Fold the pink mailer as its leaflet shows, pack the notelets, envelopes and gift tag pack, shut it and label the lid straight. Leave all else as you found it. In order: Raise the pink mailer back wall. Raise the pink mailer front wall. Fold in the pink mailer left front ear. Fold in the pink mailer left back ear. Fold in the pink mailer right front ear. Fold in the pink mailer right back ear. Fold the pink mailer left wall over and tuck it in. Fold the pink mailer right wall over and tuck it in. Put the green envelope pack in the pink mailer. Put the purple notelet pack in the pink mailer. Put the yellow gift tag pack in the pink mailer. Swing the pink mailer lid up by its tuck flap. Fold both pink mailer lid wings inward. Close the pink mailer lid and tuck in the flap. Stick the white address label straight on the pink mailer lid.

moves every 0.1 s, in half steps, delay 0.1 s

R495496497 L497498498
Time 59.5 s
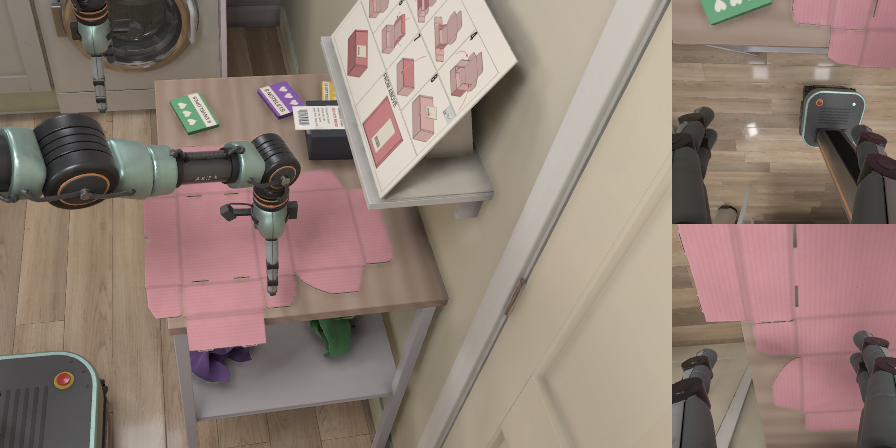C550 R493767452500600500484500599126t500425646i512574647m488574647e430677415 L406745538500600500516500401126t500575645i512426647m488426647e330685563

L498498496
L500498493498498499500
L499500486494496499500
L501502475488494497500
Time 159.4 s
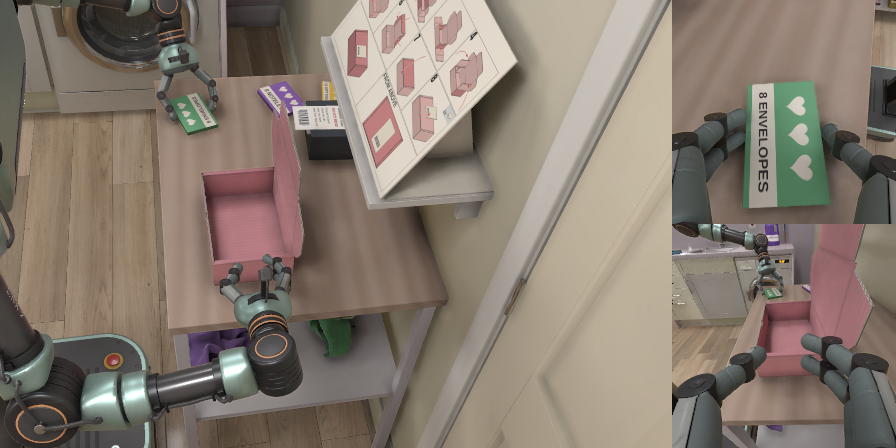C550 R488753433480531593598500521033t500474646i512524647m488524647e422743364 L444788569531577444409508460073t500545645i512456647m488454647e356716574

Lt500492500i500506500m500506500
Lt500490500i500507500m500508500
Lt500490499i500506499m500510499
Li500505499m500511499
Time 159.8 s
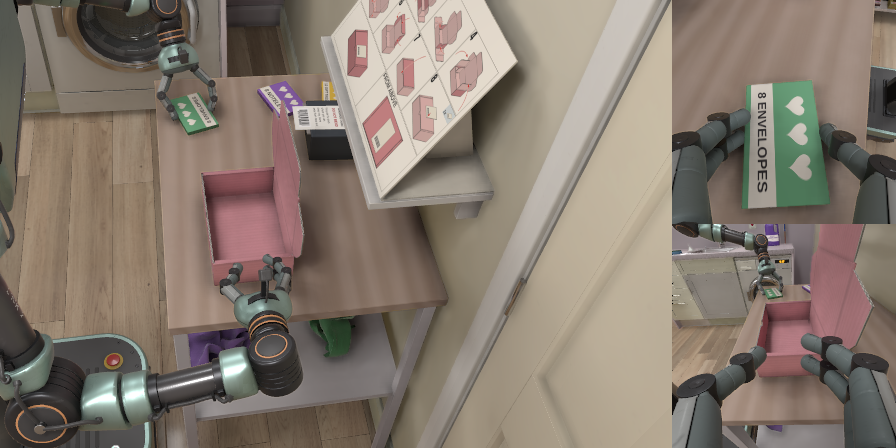C550 R488753433480531593598500521033t500474646i512524647m488524647e422743364 L443788569531576443409508460067t500542645i512461647m488454646e356716574

Lt500491499i500504499m500512499
Lt500490500i500504500m500513500
L499496502
L499478502
L500458500t500492499i500500501m500511499
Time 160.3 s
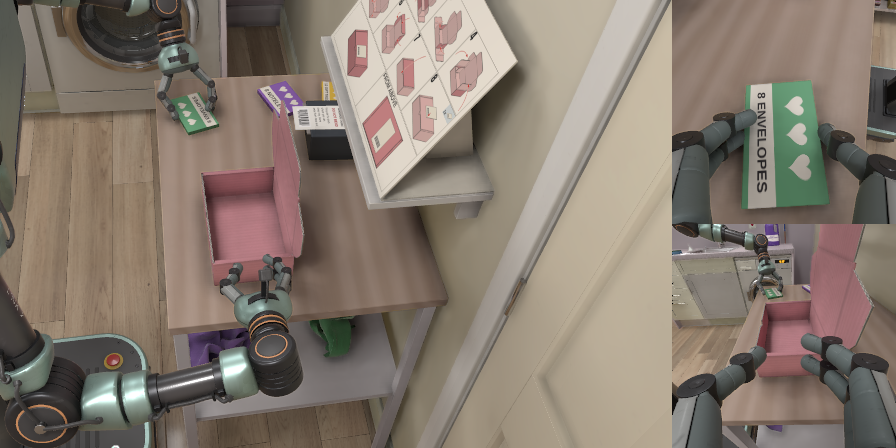C550 R488753433480531593598500521033t500474646i512524647m488524647e422743364 L443788569531576444409508460063t500541646i512467646m488455647e356716574

L496450499t500494499i500498500m500510499
L497456497t500496499i500497500
L499474497t500497500i500497500m500509500
L499490497t500496500
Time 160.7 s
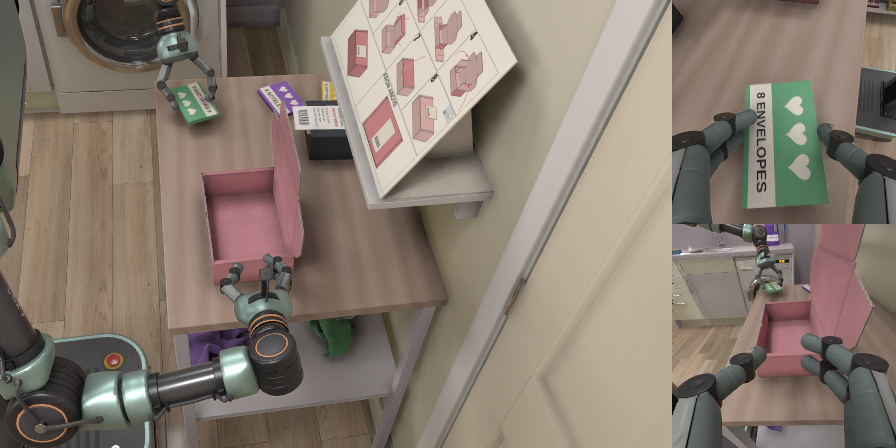C550 R488752433480531593598500521033t500474646i512524647m488524647e422743364 L443779570531577444409508460064t500541646i512466646m488455646e354705580

Lt500493499i500501500m500511500
Lt500489499i500503500m500512500
hold
Lm500513499
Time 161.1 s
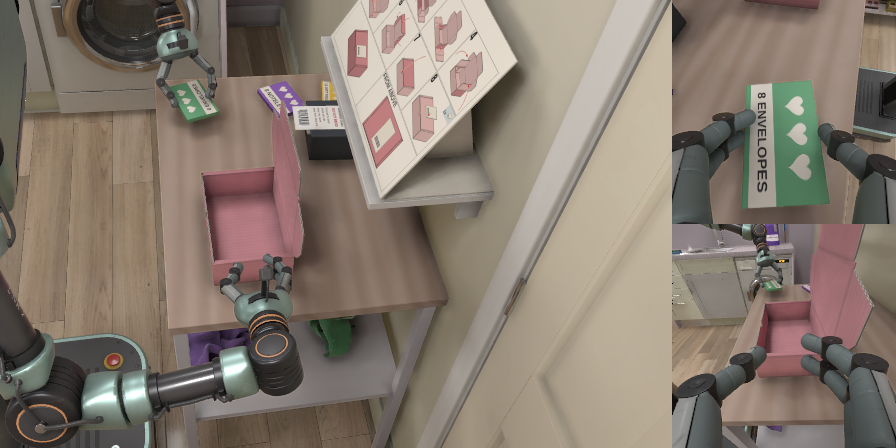C550 R488753433480531593598500521033t500474646i512524647m488524647e422743364 L444778570532577444409509460063t500541646i512466646m488455647e354704580

R499496497 Lt500492499m500512499
L498498499t500494499i500499500m500511499
Lt500495500i500498500m500509500
Lt500496500i500497500
hold
L499496496t500493499i500500499m500511499
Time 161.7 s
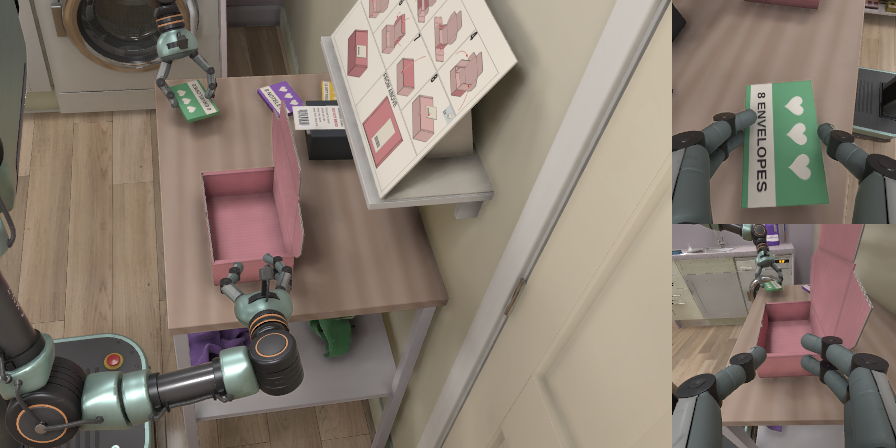C550 R488752433480531593598500521033t500474646i512524647m488524647e422743364 L443778570532576444409508460064t500542646i512465646m488455647e354704580

L519482466500506500500t500490499i500503500m500513499
L546464428500514500500
L562452402501518498500i500502500
L563454394503518499500t500491499m500511499
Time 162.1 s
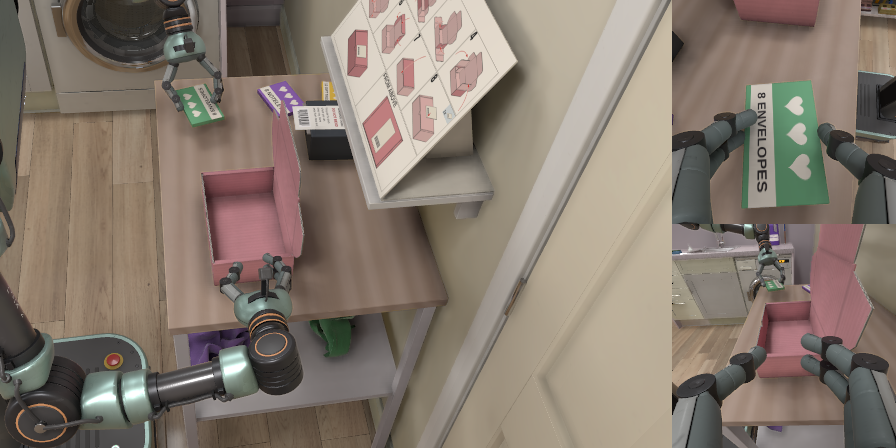C550 R488752433480531593598500521033t500474646i512524647m488524647e422743364 L449774560528576442406508466063t500541646i512467646m488455647e356709578

L557462392502516501500t500493499i500499500m500510499
L553470391500514500500t500494499i500498500
L550480384498514499500t500495499i500497500m500509499
L543490384500512500500m500509500
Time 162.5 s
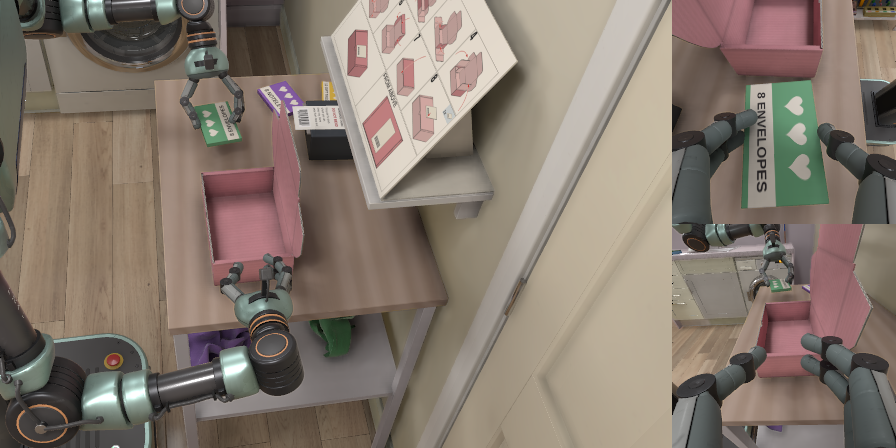C550 R488752433480531593598500521033t500474646i512524647m488524647e422743364 L462767538521577440403509477063t500541646i512467646m488455647e369729565

L539496378500510500500t500494499i500499500m500510499
L534498379500510500500t500492499i500501500m500511499
L532502378500510500500t500490499i500502500m500513499
L535504377500508500500
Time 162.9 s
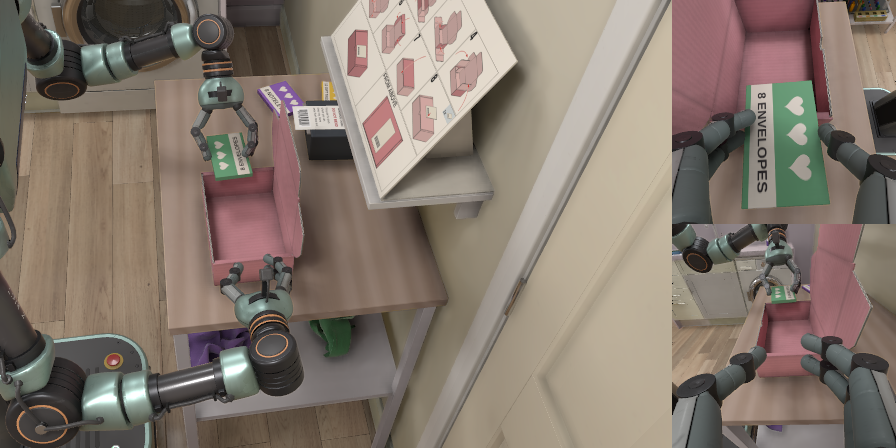C550 R488752433480531593598500521033t500474646i512524647m488524647e422743364 L470767513516577438402509485064t500541645i512466646m488455646e383744542

L536514381t500491499m500511500
L537524390500502500500t500492500i500499500m500510500
R497498501 L530556419t500493500
L518588455t500495500m500510500
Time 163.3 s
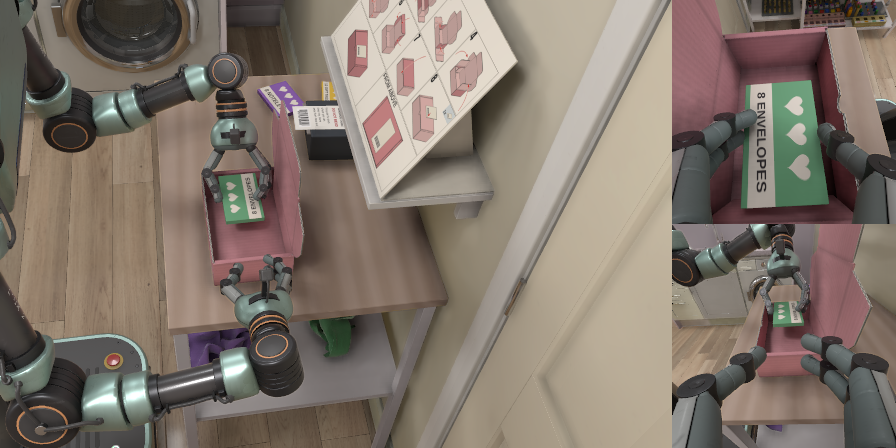C550 R488752433480531593598500521033t500474646i512524647m488524647e422743364 L478771488514577437401508488063t500541645i512466646m488455647e394749512

L508590482i500499500
L501564496m500509499
L497528503501500498500t500498500m500503500
L497508503t500501500m500499500
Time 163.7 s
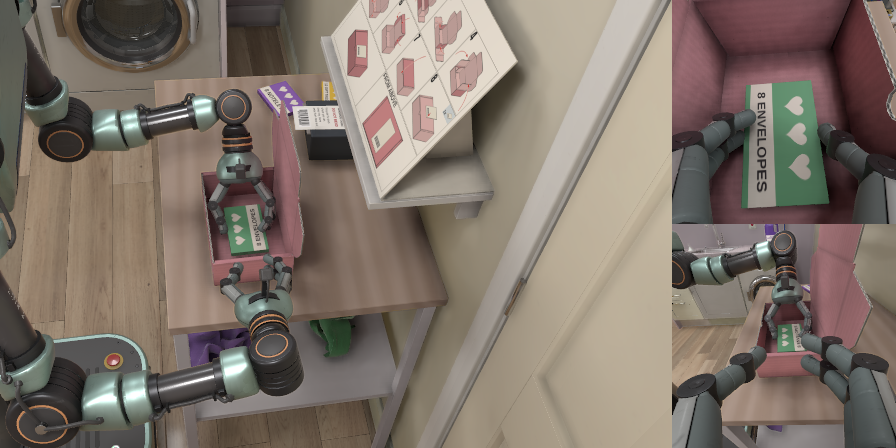C550 R488752433480531593598500521033t500474646i512524647m488524647e422743364 L480787484514577437401508488064t500541646i512466646m488455647e394749505

Lt500502500i500498500m500498500
L497504501t500504500i500497500m500497500
Lt500505500i500495500m500496500
Lt500510500i500486500m500492500
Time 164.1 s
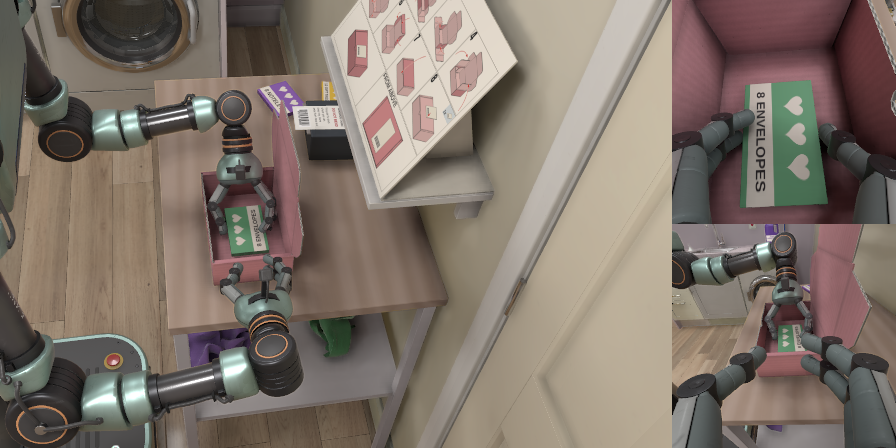C550 R488752433480531593598500521033t500474646i512524647m488524647e422743364 L480787484514577437401508488068t500542645i512464646m488451647e394749506

Lt500511500m500495500
Lt500512500m500499500
Lt500511500m500503500
hold
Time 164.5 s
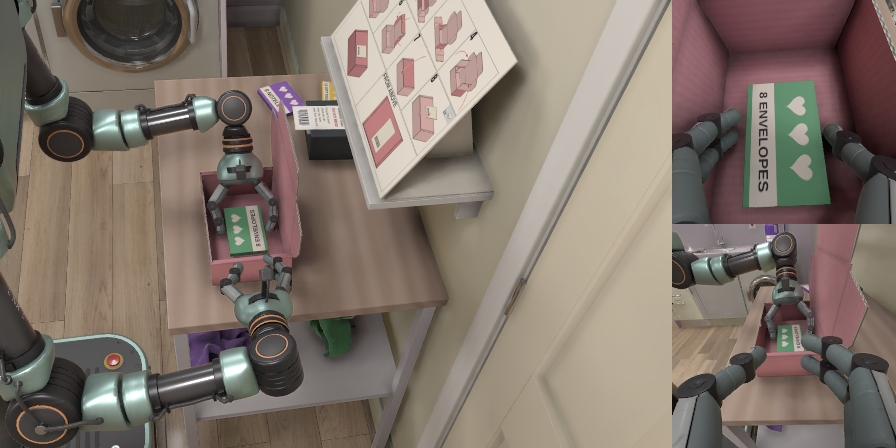C550 R488752433480531593598500521033t500474646i512524647m488524647e422743364 L480787484514577437401508488082t500549645i512451646m488447647e394749506

Lt500507500m500502500
hold
Li500500501
Lt500501500
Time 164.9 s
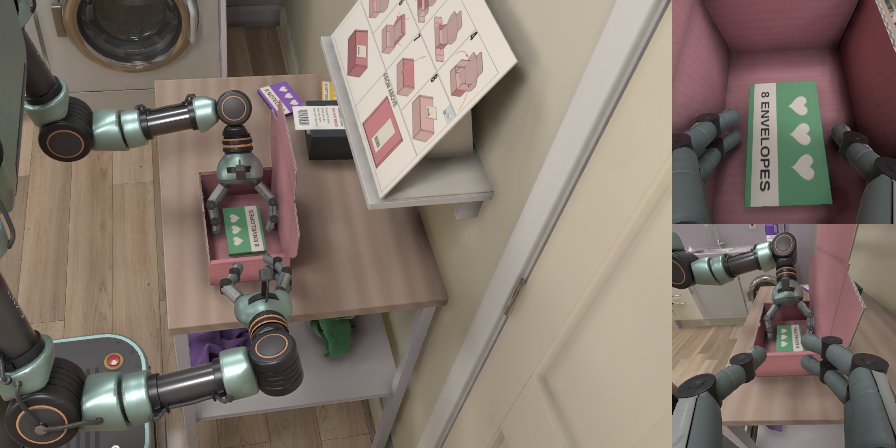C550 R488752433480531593598500521033t500474646i512524647m488524647e422743364 L480787484514577437401508488088t500555645i512451646m488450647e394749506

Lt500500499m500500499
Lt500499500m500501499
Lt500495500i500502500m500502500
Lt500490501i500505500m500504501
Lt500496501i500499500m500499501
R499498504 Lt500496501i500498500m500499500
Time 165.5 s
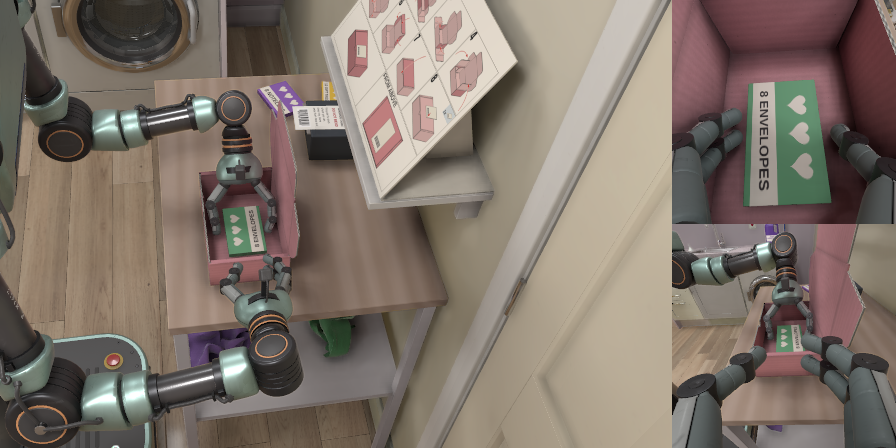C550 R488752433480531593598500521033t500474646i512524647m488524647e422743364 L480787484514577437401508488084t500553645i512453647m488452647e394749506

Lm500498500
Lt500496500
Lm500499500
hold
L496482507t500495501
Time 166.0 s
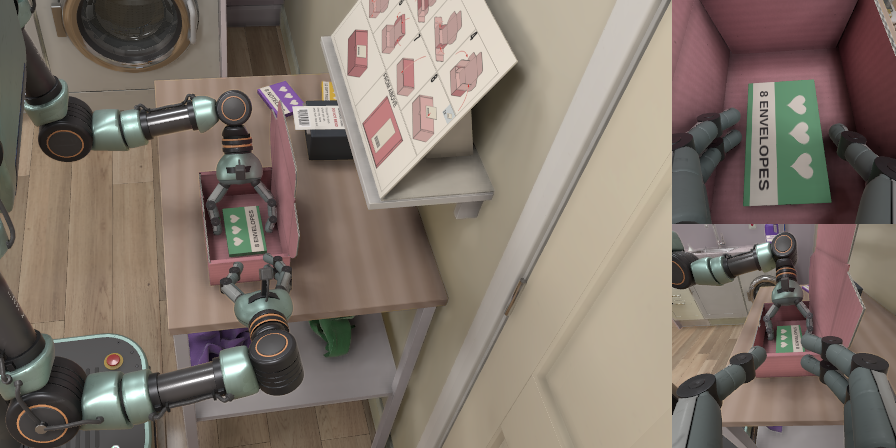C550 R488752433480531593598500521033t500474646i512524647m488524647e422743364 L480787484513577437401508488085t500553645i512451647m488450647e394749506

L491434520
L480398542t500504500i500495500m500495500
L464406575t500507500
L451434602498498499500
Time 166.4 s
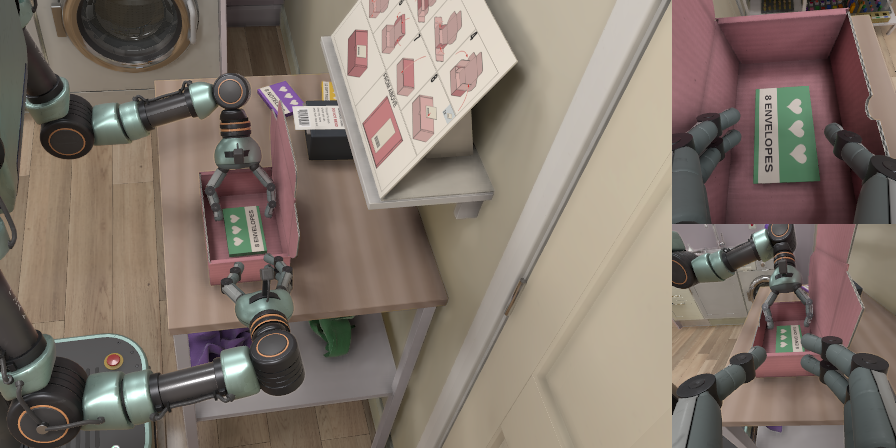C550 R488752433480531593598500521033t500474646i512524647m488524647e422743364 L478776489514577438401509488082t500549646i512450647m488449647e394749509

L445466619498494499500
L444482629500492500500
L446490632499490502500
L460494628497486501500
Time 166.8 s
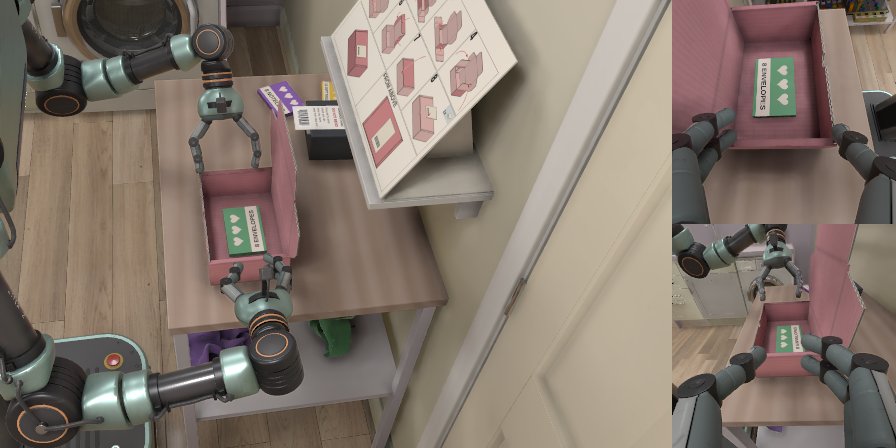C550 R488752433480531593598500521033t500474646i512524647m488524647e422743364 L468767512517577439402509484092t500555646i512446647m488445647e383746538

L485500627498480499500
L518506623500474500500
L556514614500470500500
L576518606500470500500
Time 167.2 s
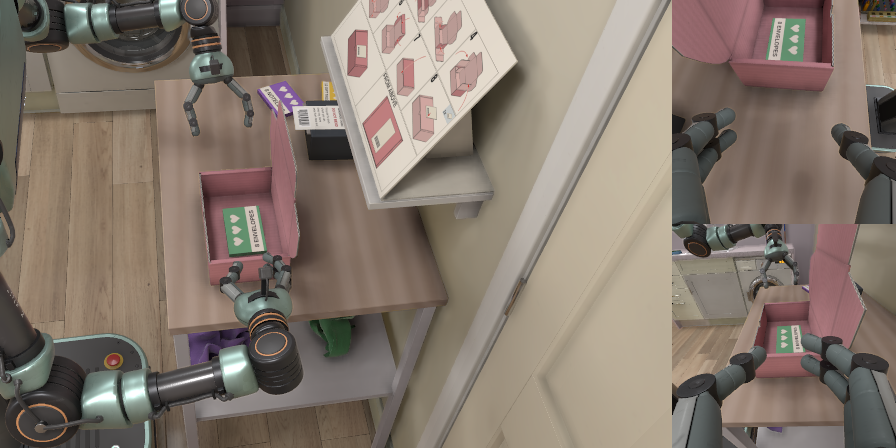C550 R488752434480531593598500521033t500474646i512524647m488524647e422743364 L465767539525577441405508471093t500555646i512446647m488445647e372732562

L574518605502470501500
L564518617503470499500
L554516622503472499500
L545516621503472499500
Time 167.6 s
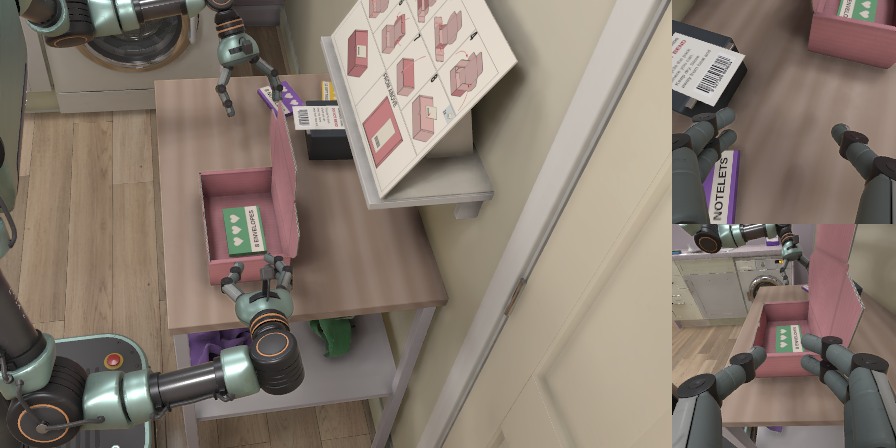C550 R488752434480531593598500521033t500474646i512524647m488524647e422743364 L480771562537576447413508451093t500555646i512446647m488445647e384729564

L540514613502476501500
L532514605502478501500
L519508565502486501500
L507504523
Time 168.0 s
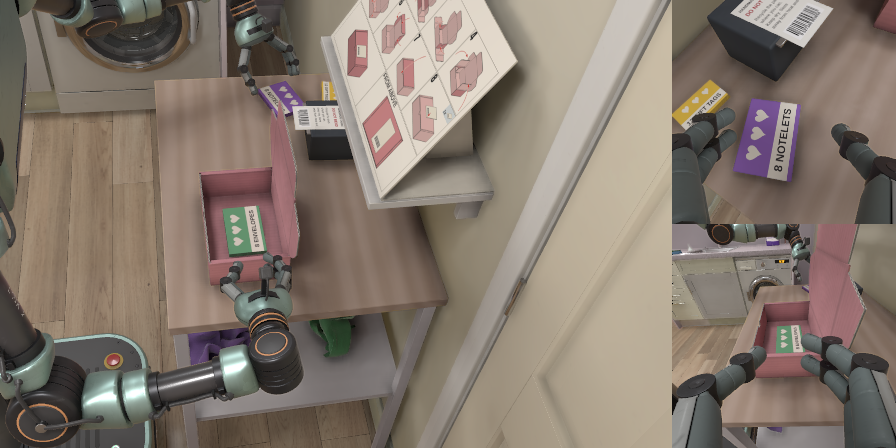C550 R488752434480531593598500521033t500474646i512524647m488524647e422743364 L489774587546576454423508437093t500555646i512446647m488445647e399722566

hold
hold
L497498497
hold
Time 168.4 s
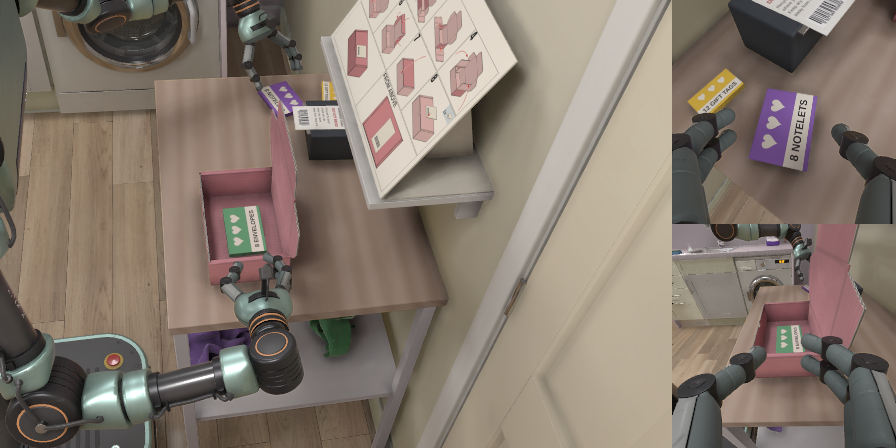C550 R488752434480531593598500521033t500474646i512524647m488524647e422743364 L490775591547577456425508435093t500555646i512446647m488445647e401720566

hold
R499500497 L499498497
L499498497
hold
R499498497
hold
L501502496505506504500
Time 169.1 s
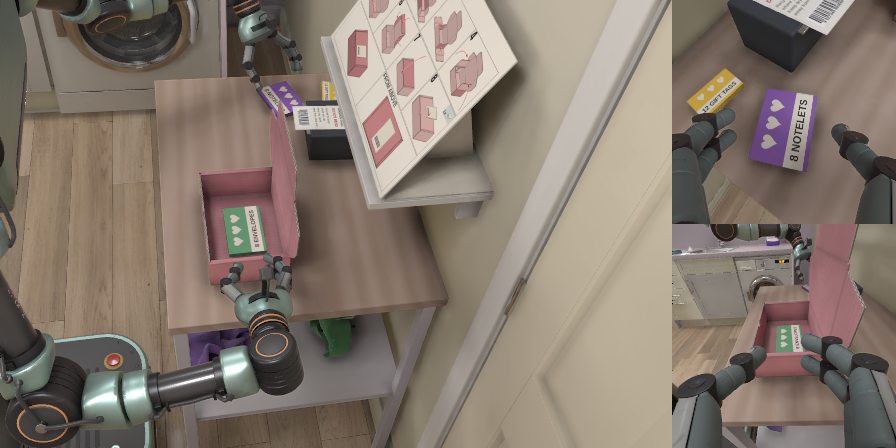C550 R488752433480531593598500521033t500474646i512524647m488524647e422743364 L490775590547577456425508435093t500555646i512446647m488445647e401720566

L507510492515520513500
L516524484516526516500
L520546477510516509500
L513558479
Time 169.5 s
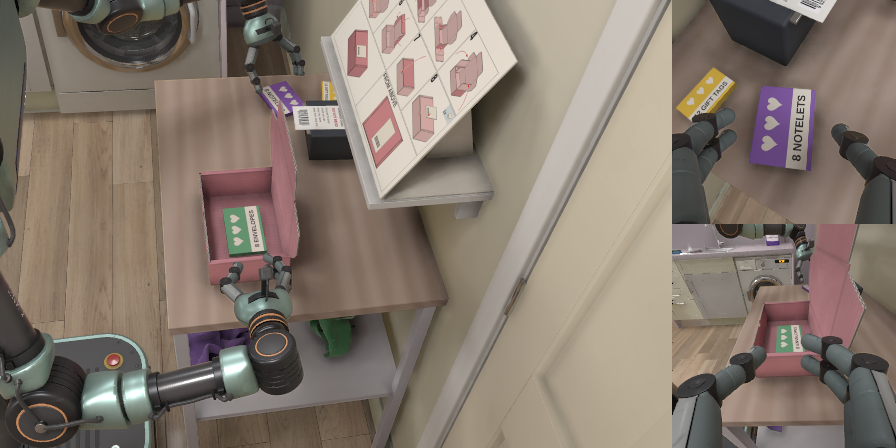C550 R488752433480531593598500521033t500474646i512524647m488524647e422743364 L492778589537583457418507444093t500555646i512446647m488445647e410717564

L504550489504498499500
L499530497t500491500i500507500m500507500
L496512499503498499500t500487500i500511500m500511500
L496508499t500487500i500511500m500511500
